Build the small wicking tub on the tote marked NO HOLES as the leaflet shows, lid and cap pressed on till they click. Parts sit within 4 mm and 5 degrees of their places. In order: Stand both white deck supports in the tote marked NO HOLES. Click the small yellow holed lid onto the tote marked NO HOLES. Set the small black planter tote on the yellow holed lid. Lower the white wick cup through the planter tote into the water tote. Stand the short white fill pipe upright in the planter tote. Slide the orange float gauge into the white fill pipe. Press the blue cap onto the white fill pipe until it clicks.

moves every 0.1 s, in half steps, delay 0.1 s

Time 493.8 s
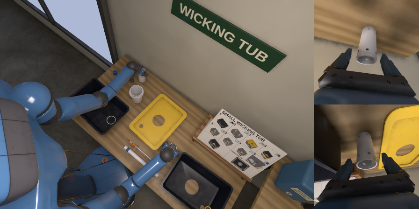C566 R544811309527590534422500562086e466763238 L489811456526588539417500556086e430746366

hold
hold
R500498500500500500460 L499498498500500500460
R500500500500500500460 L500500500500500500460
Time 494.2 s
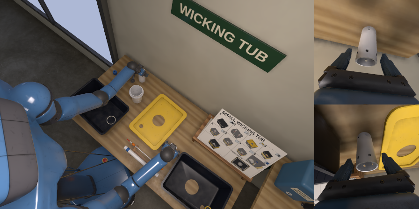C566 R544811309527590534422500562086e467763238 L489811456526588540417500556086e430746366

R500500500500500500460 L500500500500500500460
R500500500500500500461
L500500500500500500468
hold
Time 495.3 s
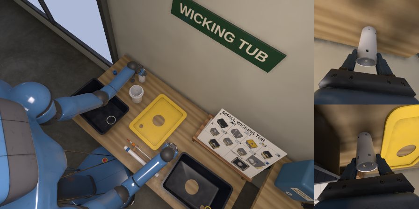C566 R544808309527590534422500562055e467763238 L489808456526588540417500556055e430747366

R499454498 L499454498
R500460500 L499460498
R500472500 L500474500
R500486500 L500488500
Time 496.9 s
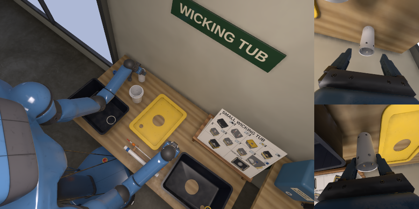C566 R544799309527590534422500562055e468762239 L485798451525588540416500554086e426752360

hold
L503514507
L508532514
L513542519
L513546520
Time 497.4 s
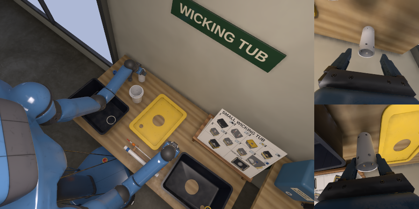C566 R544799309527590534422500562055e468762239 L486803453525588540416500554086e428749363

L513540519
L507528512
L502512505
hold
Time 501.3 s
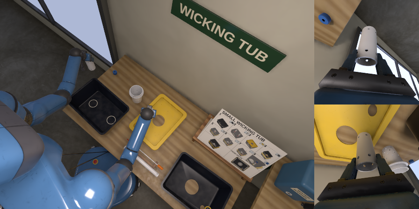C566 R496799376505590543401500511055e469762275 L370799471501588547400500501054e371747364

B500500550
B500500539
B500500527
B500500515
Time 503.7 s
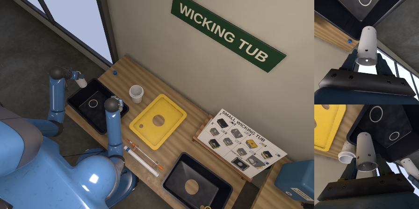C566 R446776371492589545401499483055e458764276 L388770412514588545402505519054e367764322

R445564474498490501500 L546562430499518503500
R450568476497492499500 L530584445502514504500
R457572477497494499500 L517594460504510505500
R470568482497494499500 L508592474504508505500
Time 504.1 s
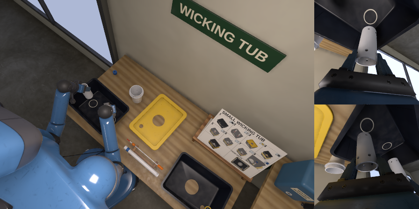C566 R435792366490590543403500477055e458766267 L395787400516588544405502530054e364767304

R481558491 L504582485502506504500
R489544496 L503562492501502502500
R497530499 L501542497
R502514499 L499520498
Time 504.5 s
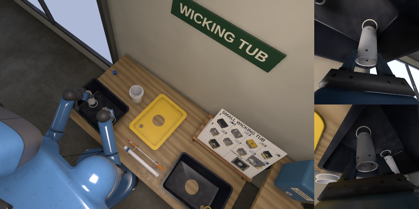C566 R432803365489590542403500476055e458766264 L396802398515588545405500532054e362766297

hold
hold
L500498500
R500502500 L500502500
R500516500 L500516500
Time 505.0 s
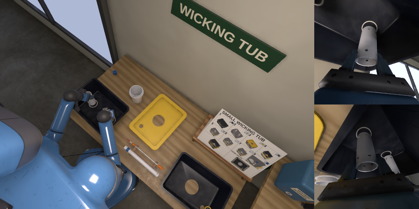C566 R433803365489590542403500476055e458766264 L396802398515588545405500532054e362766297

R500532500 L500530500
R499534498 L500532500
R499526498500500500527 L500526500500500500527
R500514500 L500514500
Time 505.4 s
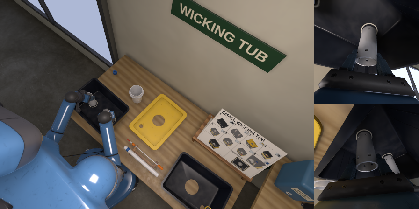C566 R433809365489590542403500476055e459766263 L396808398515588545405500532054e361766296

hold
hold
hold
hold
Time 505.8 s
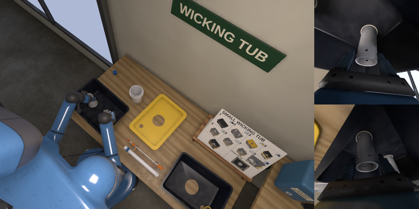C566 R433810365489590542403500476082e459766263 L396809398515588545405500532081e361766296

hold
hold
R500476500 L499480498
R502452499 L502458499
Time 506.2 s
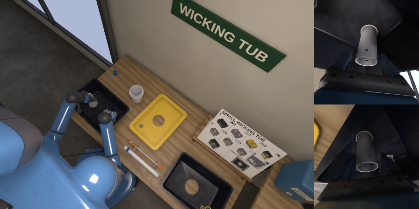C566 R433807365489590542403500476082e459766263 L396806398515588545405500532081e361766296

R508432499500502500500 L506436499
R522422495498506501474 L516426497501502502474
R552432488497514503500 L544434491499506503500
R582452482495524504500 L571448488497510503500
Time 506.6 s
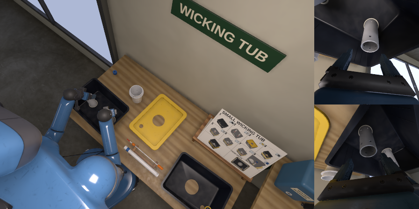C566 R438793363490590542402498481082e459766265 L400793397515588545406499534077e363767300

R601470477495528502500 L590464487497514503500
R608486477494528501500 L599480483496514502500
R610498478496526500500 L602492484496514502500
R610504478497526499500 L600500484498516501500
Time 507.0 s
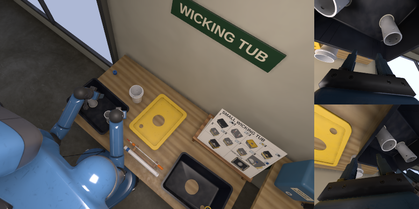C566 R461789359497592540400496501056e461766262 L422788393517590541410498543055e368766309

R610510478497526497500 L602506484497516499500
R610512478497524497500 L602510484496514500500
R610514478497522497500 L599510483496512500500
R610514478499524498500 L601512482496512500500
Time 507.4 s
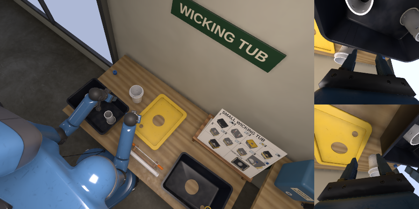C566 R486791353505593538402497519056e462767260 L444790390521591537415498553055e378764316

R610514478499526498500 L601514482494512501500
R610514476500526500500 L600514484496510502500
R610516476500526500500 L598514485498510501500
R610518476499528498500 L598518485496510502500
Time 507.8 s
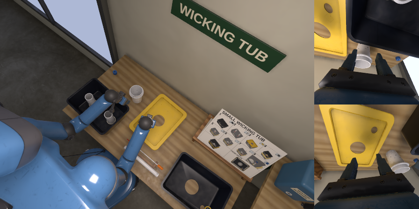C566 R513795348512593536409496540056e465766262 L469794385523592532420499560055e391760322

R608518477499530498500 L599520487497510499500
R606518478498530496500 L595518487497508499500
R598518479498528496500 L580516489498508501500
R583516481498526496500 L568514492500508500500
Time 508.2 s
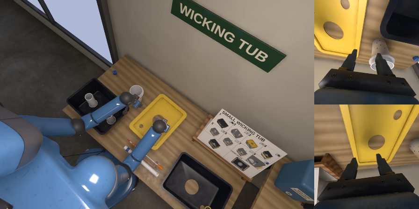C566 R533798343520593532418498557056e470765267 L487798383523593529424499565055e405753326

R563512485498522496500 L554512494
R545508489497516497500 L540508496499504498500
R524504494 L521504497
L506500499
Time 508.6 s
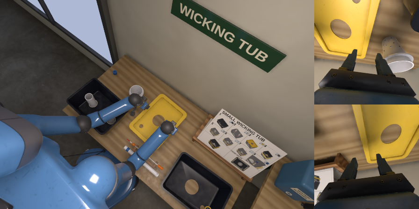C566 R543800341524593528425500566056e474765269 L497800382525593528426500567055e412748328

hold
R499498498
R499500498 L498500501
R500510500e499510498 L498510501e500510500
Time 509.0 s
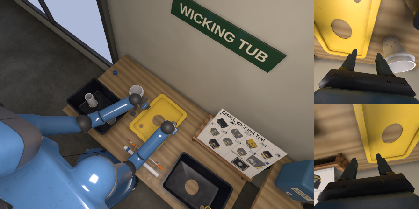C566 R543800341525593528425500566056e474765269 L497800382525593528426500567055e411749328

R500524500e500526500 L500524500e500524500
R500538500e499538498 L500540500e500538500
R500548500e499542498 L500548500e500542500
R500548500e499542498 L500548500e500542500
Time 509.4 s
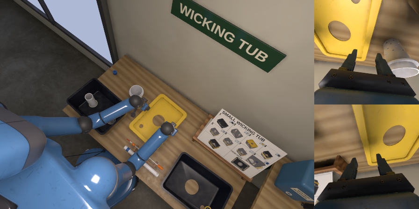C566 R543810341525593528425500566056e474772269 L497810382525593528426500567055e411756328

R500544500e499542498 L500542500e500540500
R500540500e499540498 L500540500e500540500
R500536500e500540500 L500536500e500540500
R500526500e501540502 L500526500e500540500
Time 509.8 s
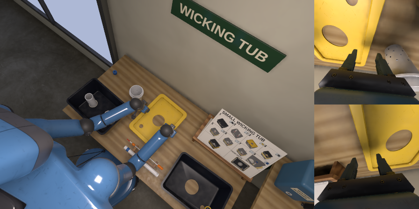C566 R543818341525593528425500566056e474781269 L497818382525593528426500567055e411765328

hold
hold
hold
hold
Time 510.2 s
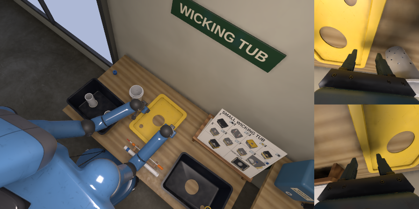C566 R543819341525593528425500566056e474784269 L497819382525593528426500567055e412767328

hold
R504516505 L502518505
R508534509 L507534510
R510546513 L513544514
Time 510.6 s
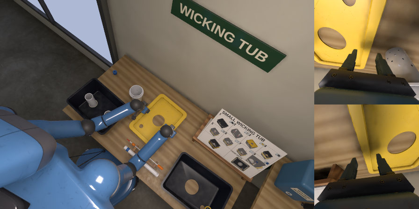C566 R544823342525593528425500566056e474783270 L497823383525593528426500567055e412767329

R513548514502500499500 L514548516
R510542513 L510542513
R506530508 L508528509
R504514505 L504514505
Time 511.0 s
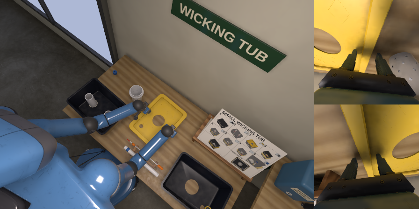C566 R546832345525593528425500566056e476783271 L500832386525593528426500567055e416762332

hold
R500500500
R499500498500500500460 L499500498500500500460
R499500498500500500460 L500500500500500500460
R500498500500500500460 L500500500500500500460
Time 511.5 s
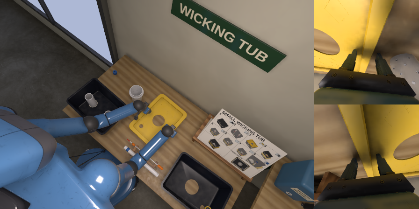C566 R547833345525593528425500566056e476783271 L500833386525593528426500567055e417762332

hold
R500500500500500500468
L500500500500500500468
hold
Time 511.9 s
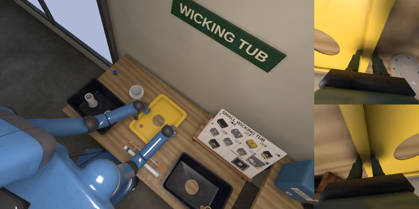C566 R547833345525593528425500566029e476783271 L500833386525593528426500567029e417762332

hold
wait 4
R498496501 L499496498
R498488501e500488500 L499488498e500490500
R501474502e501474502 L502474499e503472501
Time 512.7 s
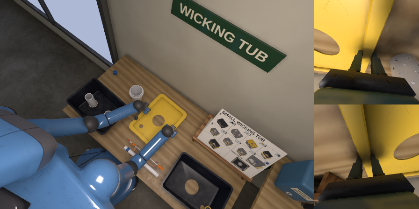C566 R547832345525593528425500566029e476782271 L500832386525593528426500567028e417762332

R500460500e501462502 L502460499e503460501
R500450500e500458500 L501450497e499460498
R498446501e500458500 L499446498e499460498
R498450501e500458500 L499450498e499460498
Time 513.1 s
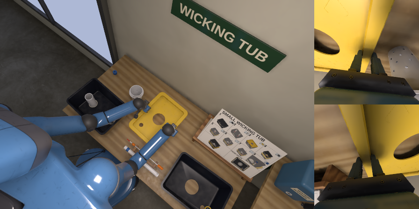C566 R547822345525593528425500566029e476773271 L500821386525593528426500567028e416753332

R498456501e500458500 L500456500e500458500
R500458500e500458500 L502458499e502458499
R500458500e500460500 L502458499e502458499
R500458500e500460500 L499458498e500460500
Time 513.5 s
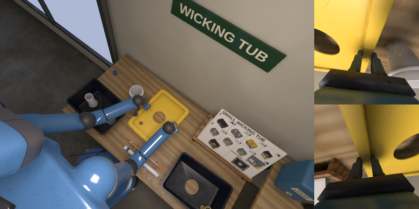C566 R547812345525593528425500567029e476764271 L500812386525593528426500567028e417744332

R498460501e500460500 L499460498e500460500
R498458501e500460500 L500458500e500460500
R498458501e500460500 L500458500e500460500
R500460500e500460500 L502460499e502458499
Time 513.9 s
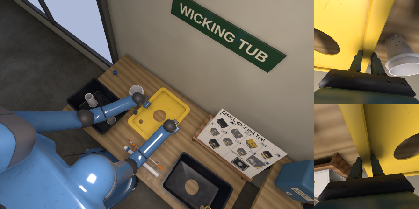C566 R547803345525593528425500566029e476755271 L500803386525593528426500567028e416735332

R500460500e500460500 L501460497e502458499
R498462501e500460500 L499462498e502458499
R498472501e500460500 L499472498e503458501
R498486501e500476500 L499486498e503474501
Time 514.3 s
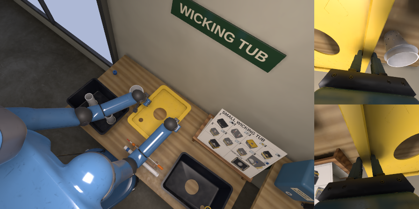C566 R547795345525593528425500566029e476746271 L500795386525593528426500567028e417725332

L502496499500500500500
L502498499
hold
hold
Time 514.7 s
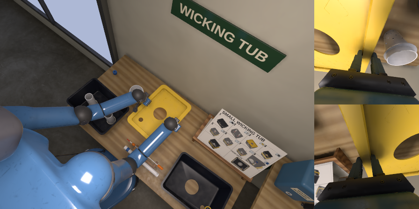C566 R547795345525593528425500566029e476745271 L500795387525593528426500567028e417724332

R496496502 L497496497500498500500
R487492510500494500500 L478494499500492500500
R474488525500486500500 L455490498500484500500
R458484538500478500500 L429486496500476500500
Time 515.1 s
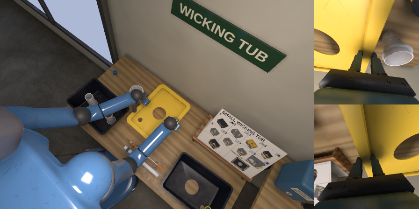C566 R544794347523593529422500562029e476745272 L495794386523593529422500562028e413728330

R443482549500472500500 L408482495500470500500
R431482552500468500500 L397480490502466499500
R427482552501466502500 L395480485502466499500
R422484552501466502500 L395484480501466502500
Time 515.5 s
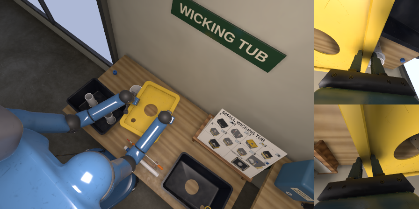C566 R528790360515593535408500538029e474745274 L471790384515593534408500538028e396739322

R418486551501466502500 L394486479501464502500
R415490550501464502500 L396490476501464502500
R411494552501464502500 L397494473501464502500
R408498554501464502500 L401498474501464502500
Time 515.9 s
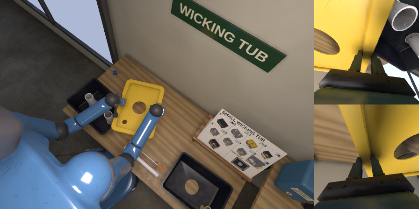C566 R512788370506592538401501515029e472745277 L450788379506593537401500515028e381745314

R406500554501464502500 L404500475501464502500
R406502554500464500500 L408502475501464502500
R405506553498464501500 L414506474501464502500
R403506553498464501500 L417506475501464502500
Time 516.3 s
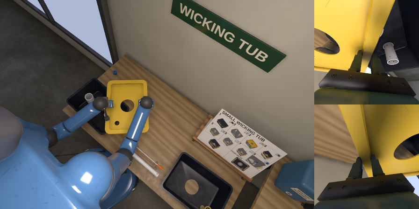C566 R492789382496592538401501487029e470743284 L430789374496593537401501487028e368748306

R400506551499466503500 L419506474501466502500
R401506548501466502500 L423506475501466502500
R400506546501466502500 L428506475501466502500
R400506542500466500500 L432508475501466502500
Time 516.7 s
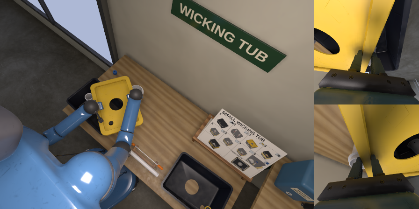C566 R470791393485592535408501461029e467740293 L413791368486593534408500460028e359748299

R400506540498466501500 L436508474501466502500
R398506536498466501500 L440506474501466502500
R399506533498466501500 L444506472501466502500
R408504525498470501500 L453506473501470502500
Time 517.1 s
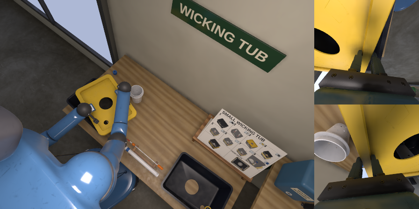C566 R445793402476593529424501435029e461734304 L398793361476593529424501435028e352747293

R422502517500474500500 L462504477501474502500
R439502511498480501500 L472502482501480502500
R459502505498486501500 L483500486499486503500
R479500503 L492500492
